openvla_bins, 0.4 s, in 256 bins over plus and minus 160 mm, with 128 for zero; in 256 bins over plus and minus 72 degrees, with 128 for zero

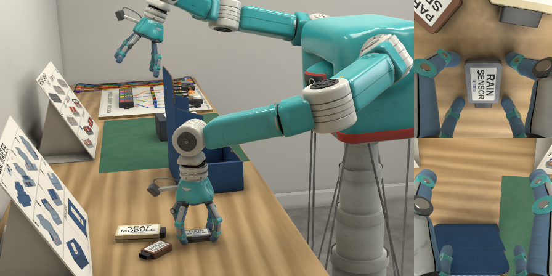R -191 -201 1747, -37 91 16, 52 6 85, 126, tips 0 -73 123, 73 0 123, 0 73 123, -72 0 123. L -22 205 1397, 4 97 25, -80 -12 58, 73, tips 0 43 123, 43 0 123, 0 -44 123, -44 0 123. Base. Camera 1372, -4 -97 -26

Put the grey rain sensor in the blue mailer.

128 128 128 128 128 128 255 128 128 128 128 128 128 128 128 128 128 128 128 129 130 128 128 128 128 119 128 123 128 123 128 128 128 133 128 132 128 128 128 128 128
